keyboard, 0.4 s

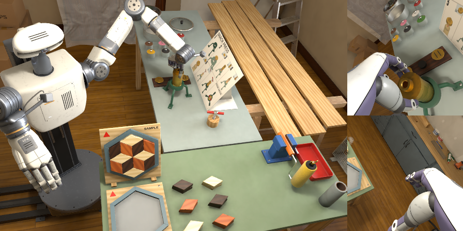R -289 751 433, 0 100 0, 68 0 -73, 96, tips 15 -12 123, 21 106 124, 4 106 125, -13 107 122, -28 104 102. L 121 1034 1246, 0 100 0, 28 0 -96, 53, tips 15 -9 125, 24 -77 125, 6 -76 126, -10 -40 63, -21 -39 57. Base. Camera 2032, 7 75 66, 100 -9 0

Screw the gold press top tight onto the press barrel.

L> d2 r1 w1 e48 x15 thumb 0 -2 0 index 0 2 0 middle 0 1 0 ring 0 0 -5 little 0 0 -3
